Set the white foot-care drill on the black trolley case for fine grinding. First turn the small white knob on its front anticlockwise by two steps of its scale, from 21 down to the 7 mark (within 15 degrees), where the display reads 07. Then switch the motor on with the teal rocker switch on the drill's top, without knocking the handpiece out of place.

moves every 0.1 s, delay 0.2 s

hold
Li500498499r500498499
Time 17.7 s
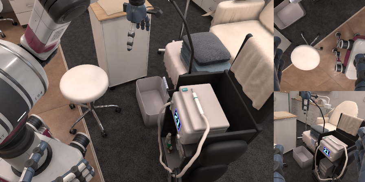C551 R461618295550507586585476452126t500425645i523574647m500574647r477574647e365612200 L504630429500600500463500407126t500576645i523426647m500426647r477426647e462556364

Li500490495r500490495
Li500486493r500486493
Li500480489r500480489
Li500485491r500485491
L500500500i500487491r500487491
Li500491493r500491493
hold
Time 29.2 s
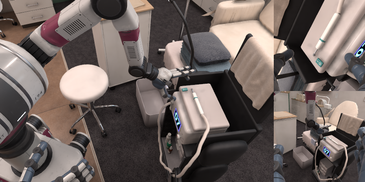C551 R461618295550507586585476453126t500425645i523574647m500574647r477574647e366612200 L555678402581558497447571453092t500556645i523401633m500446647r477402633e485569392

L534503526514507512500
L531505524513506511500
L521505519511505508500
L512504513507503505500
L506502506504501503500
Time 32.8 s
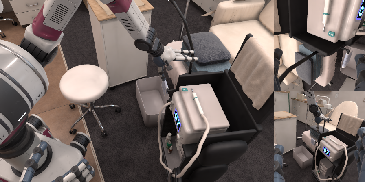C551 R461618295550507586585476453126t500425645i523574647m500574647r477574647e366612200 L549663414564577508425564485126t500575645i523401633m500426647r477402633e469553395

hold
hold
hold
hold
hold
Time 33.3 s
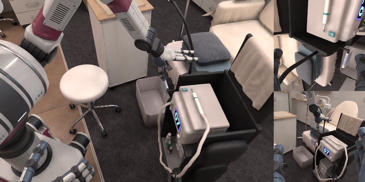C551 R461618295550507586585476452126t500425645i523574647m500574647r477574647e366612200 L549663414563577508425564485126t500575645i523401633m500426647r477402633e469553395

done
